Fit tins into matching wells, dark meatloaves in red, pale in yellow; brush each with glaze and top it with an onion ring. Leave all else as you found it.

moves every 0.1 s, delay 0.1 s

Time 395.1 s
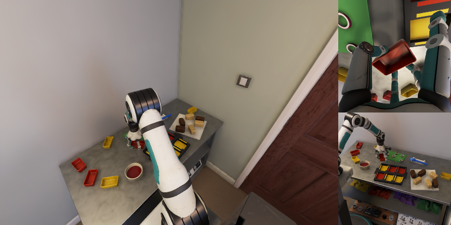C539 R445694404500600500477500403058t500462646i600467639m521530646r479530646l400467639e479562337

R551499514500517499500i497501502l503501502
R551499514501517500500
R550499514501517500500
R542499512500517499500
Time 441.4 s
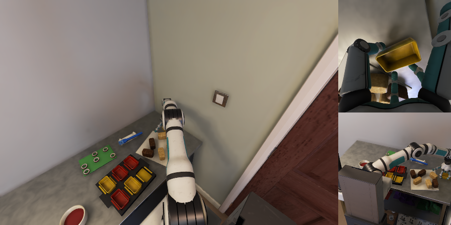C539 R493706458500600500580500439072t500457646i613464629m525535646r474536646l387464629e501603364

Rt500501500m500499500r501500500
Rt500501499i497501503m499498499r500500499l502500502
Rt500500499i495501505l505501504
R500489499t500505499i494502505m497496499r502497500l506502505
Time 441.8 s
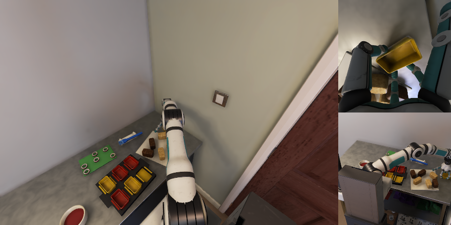C539 R493706458500600500580500439063t500461646i612464630m523532646r477532646l388464630e501603364

R500476498i494502505r502497500l506502505
R498465491i495502504l506502505
R495461483i494502505m499497499l506502505
R494469479500495500500t500504499i494502504m499496499r501497499l506502504
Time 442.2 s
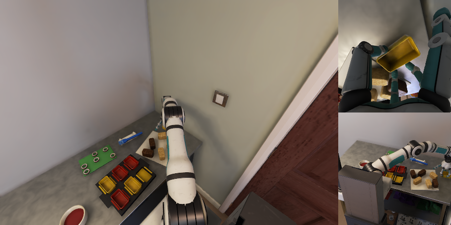C539 R492696455500600500580500439060t500462646i605466636m521531646r478531646l395466636e501590361

R494484479500488500500i496501503l503501502
R492494474499483500500i499500500
R489497467499482500500i498500501l503501501
R488498460500482500500
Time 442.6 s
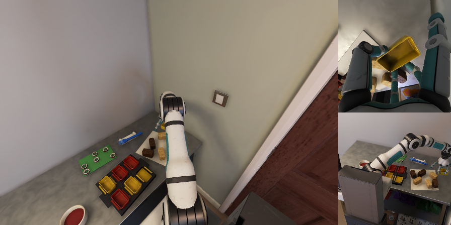C539 R489690445500600500590500456060t500462646i600467639m522530646r478531646l399467639e499577355

R487498457500481500500
R487498456500481500500
R487499457500482500500
R487499457499482500500
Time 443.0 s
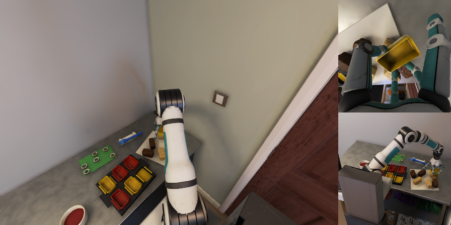C539 R484689427500600500599500483060t500462646i599468640m522530646r478531646l403468640e497564345

R487499457499481500500
R487498457500481500500
R487498457500481500500
R487499457499481500500
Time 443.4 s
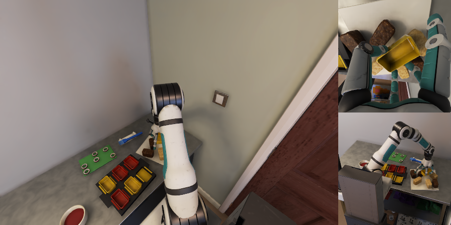C539 R478689409500600500599500512060t500462646i599468640m522530646r478531646l403468640e494555336

R487499458499482500500
R487499458499482500500
R487499457500481500500
R487499457500481501500
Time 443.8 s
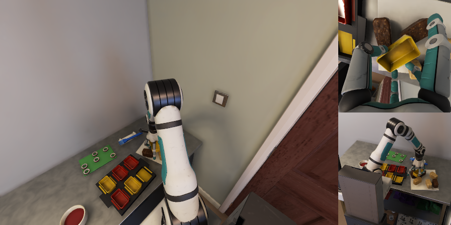C539 R472689390500600500592500539060t500462646i599468640m522530646r478531646l403468640e492548326

R488499457499482501500
R488499457499482500500
R487499458500481500500
R488499460500482500500
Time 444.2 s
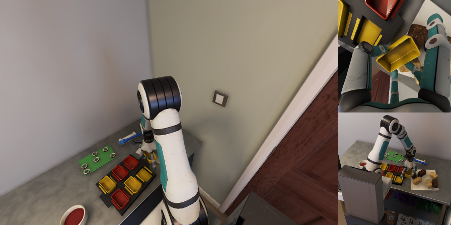C538 R466689372500600500577500564060t500462646i599468640m522530646r478531646l403468640e490543317

R489500463499483500500
R492502470499484500500
R494505477499487501500
R496513483499493501500
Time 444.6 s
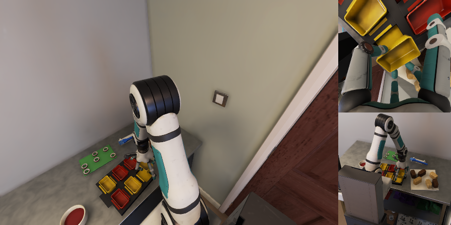C538 R461690357501600500558500581060t500462646i599468640m522530646r478531646l403468640e488541312

R497521488500498500500i499501501m499497500r500496500l500500501
R499517493
R500508498
hold
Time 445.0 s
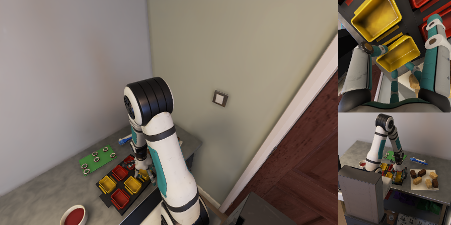C538 R460697353501600500555500583060t500462646i598468641m521530647r477530646l402468641e485544315

hold
hold
hold
R502498499501501501500
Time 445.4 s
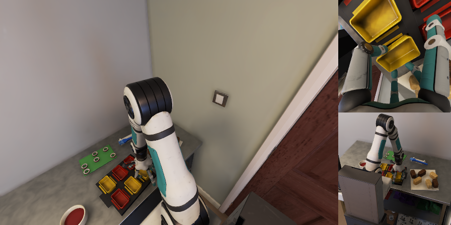C538 R460698353501600500555500583060t500462646i598468641m521530647r477530647l402468641e485544315

R503495499504505502500
R504494499506507502500
R503497499504505502500
R501500500
